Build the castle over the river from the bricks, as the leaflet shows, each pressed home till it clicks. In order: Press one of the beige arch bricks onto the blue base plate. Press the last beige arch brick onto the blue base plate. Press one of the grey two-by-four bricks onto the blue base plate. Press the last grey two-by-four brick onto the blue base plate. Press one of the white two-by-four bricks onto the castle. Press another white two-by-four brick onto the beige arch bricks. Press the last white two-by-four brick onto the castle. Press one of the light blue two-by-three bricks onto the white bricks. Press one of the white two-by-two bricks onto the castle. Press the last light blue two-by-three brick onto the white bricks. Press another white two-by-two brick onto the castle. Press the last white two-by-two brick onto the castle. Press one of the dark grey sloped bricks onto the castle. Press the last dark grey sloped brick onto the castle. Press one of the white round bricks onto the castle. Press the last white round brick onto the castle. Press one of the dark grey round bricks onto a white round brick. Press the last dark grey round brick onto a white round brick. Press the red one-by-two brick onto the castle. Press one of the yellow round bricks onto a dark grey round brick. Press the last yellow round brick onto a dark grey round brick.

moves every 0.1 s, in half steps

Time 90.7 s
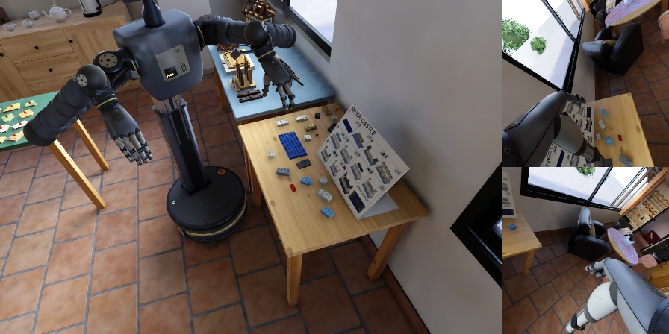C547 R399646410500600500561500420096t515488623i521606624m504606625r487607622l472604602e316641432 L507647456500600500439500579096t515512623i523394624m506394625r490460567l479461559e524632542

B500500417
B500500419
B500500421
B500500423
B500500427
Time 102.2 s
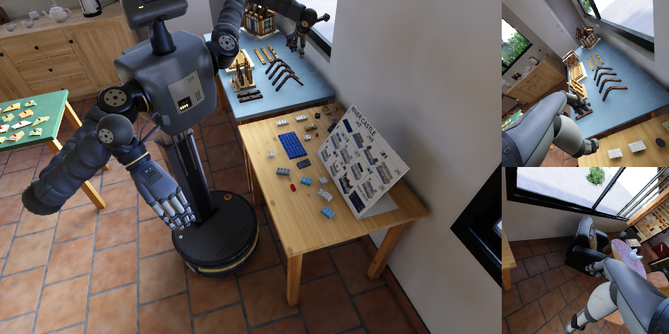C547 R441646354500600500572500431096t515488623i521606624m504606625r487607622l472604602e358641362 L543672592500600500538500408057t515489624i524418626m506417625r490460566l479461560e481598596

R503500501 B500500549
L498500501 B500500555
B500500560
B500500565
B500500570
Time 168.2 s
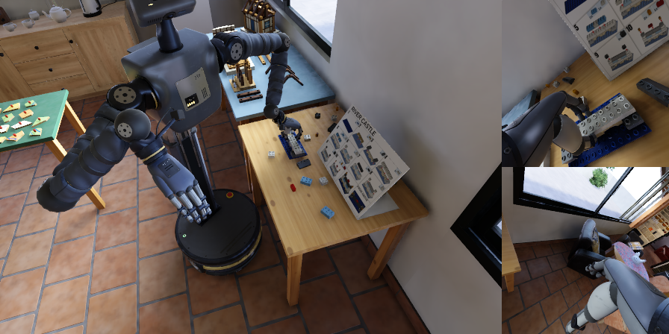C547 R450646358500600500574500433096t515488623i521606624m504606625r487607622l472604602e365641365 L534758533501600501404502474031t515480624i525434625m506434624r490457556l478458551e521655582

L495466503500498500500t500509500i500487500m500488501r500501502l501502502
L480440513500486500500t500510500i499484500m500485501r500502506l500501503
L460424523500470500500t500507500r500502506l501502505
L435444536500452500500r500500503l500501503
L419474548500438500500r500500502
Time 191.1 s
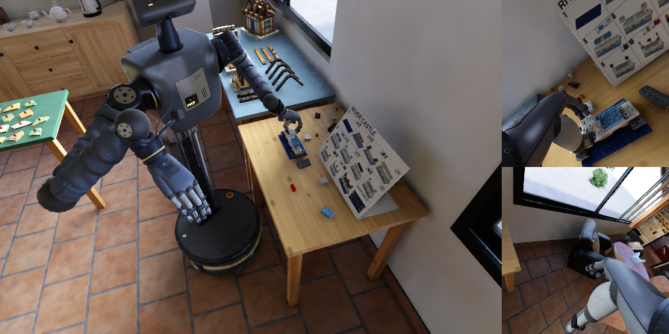C547 R450646358500600500574500433096t515488623i521606624m504606625r487607622l472604602e365641365 L533747534500600500403500476027t515475624i523433625m506434625r490458556l478458551e470673596

L501528497
L501522494
L501514494
L499510498
hold
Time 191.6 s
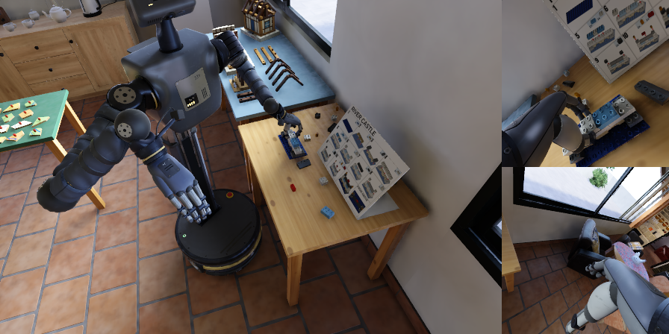C547 R450646358500600500574500433096t515488623i521606624m504606625r487607622l472604602e365641365 L533753534500600500402500479027t515475624i523433625m506434625r490458556l478458551e470676594

Lt500486497m500507498r500499500
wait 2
L500510500t500479494i499510498m500511497l500501500
L500516500498500501500t501473491i499513496m500514495
L498520501t502472491i499513496e502504499
L498522501t502472490i499514496m499515494e501504497
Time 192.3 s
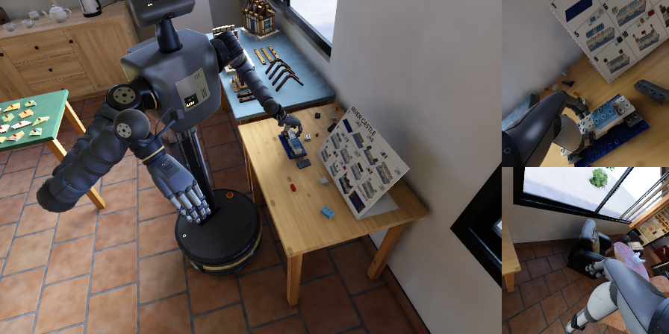C547 R450646358500600500574500433096t515488623i521606624m504606625r487607622l472604602e365641365 L533754534500600499402500479026t515475624i523434625m507434625r490457556l478459551e470676594

L498522501m499514495e500506496
L498520501
L498512501
L498506501
L500506500
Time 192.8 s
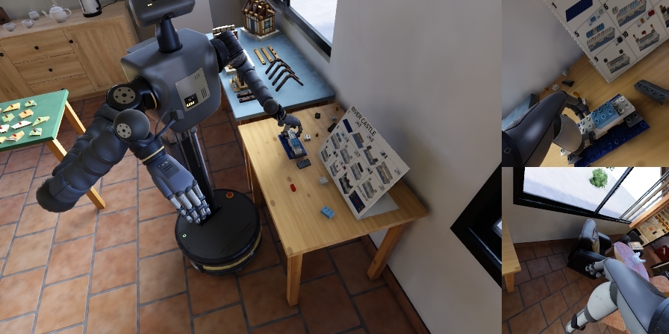C547 R450646358500600500574500433096t515488623i521606624m504606625r487607622l472604602e365641365 L533754534500600499402500479026t515475624i524434625m507434625r490457556l478459551e471676594

hold
hold
L500504500t501485496i499507498m499507497
L500502500t500501500i500501500m500501500
L500502500t500502500i500499500m500499500
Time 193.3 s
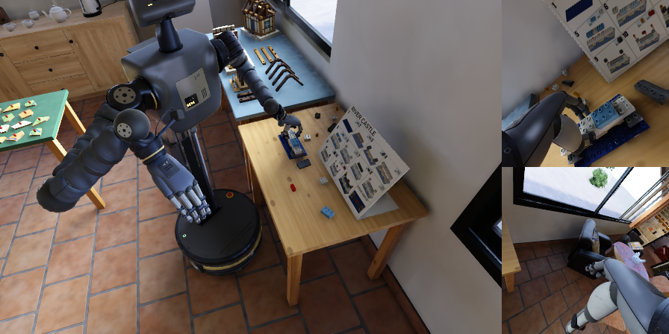C547 R450646358500600500574500433096t515488623i521606624m504606625r487607622l472604602e365641365 L533754534499600500402499479027t515475624i524434625m506434625r490457556l478459551e471676594

L500498500t500502500i500497500m500497500
L500486500t500503500i500496500m500496500
L501468502499498498500t500507500i500492500m500490500r500501502l500500501
L508440509499490498500t500509500i500489500m500488500r500500504l501503503e507476515
L516420518500480500500m500491500r500501504l501502505e510476513
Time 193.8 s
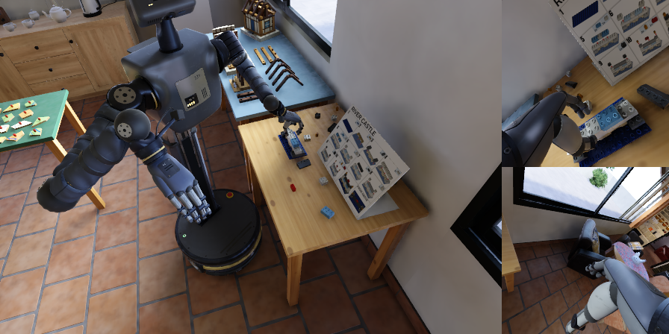C547 R450646358500600500574500433096t515488623i521606624m504606625r487607622l472604602e365641365 L533749534500600499403499478041t515482624i524427625m506426625r490458557l478459551e471673596

L529426531501462502500t500503500r500503504l501501503e507498500
L542442545503444501500r500502504l501500502e508524486
L549442552502436499500r500501505l500500502e516534476
L549438552500436500500e525534473
L543458546501442502500l500500502e531534471
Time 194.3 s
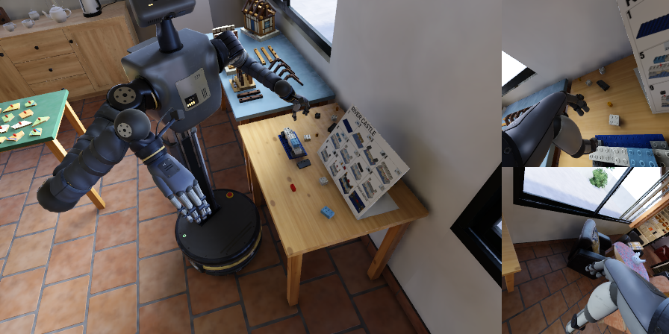C547 R450646358500600500574500433096t515488623i521606624m504606625r487607622l472604602e365641365 L544729546500600499425499434052t515487624i524420625m506420625r490460565l478461557e474677593

L536486539503450501500e531532471
L523508526502466499500l501500502
L514516515500480500500
L504512507
Ll500500501
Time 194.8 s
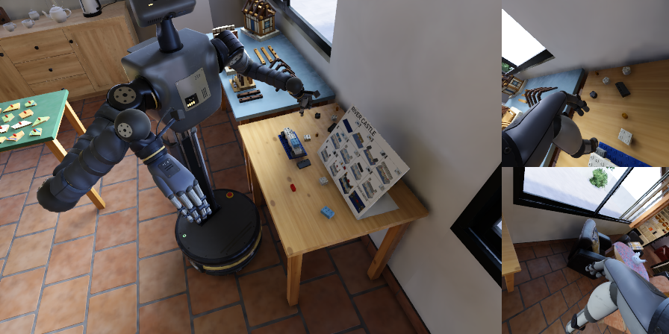C547 R450646358500600500574500433096t515488623i521606624m504606625r487607622l472604602e365641365 L550729552500600499447499415052t515487624i524420625m506420625r490460566l479461559e478683588

hold
hold
R500504500 L502506499
R500516500e500516500 L502518499e503516501
R500532500e502534499 L500532500e503534501
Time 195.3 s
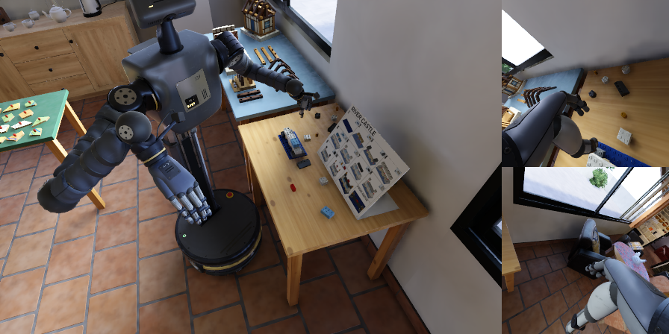C547 R450648358500600500574500433096t515488623i521606624m504606625r487607622l472604602e365642365 L550732552500600499446499416052t515487624i524420625m506420625r490460566l479461560e479684588

R500546500e500546500 L498544501e500544500
R500554500e495546503 L500552500e499546498
R500552500e495544503 L500552500e499546498
R500544500e500544500 L500546500e499544498
R500540500e502542499 L500540500e500542500
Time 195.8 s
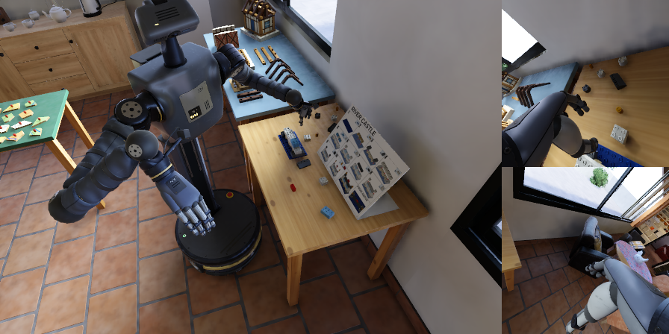C547 R450661358500600500574500433096t515488623i521606624m504606625r487607622l472604602e364654365 L550745552500600499446499416052t515487624i524420625m506420625r490460566l479461560e478696588

R500534500e503540498 L500534500e503540501
R500522500e508532497 L500520500e504532502
hold
hold
hold
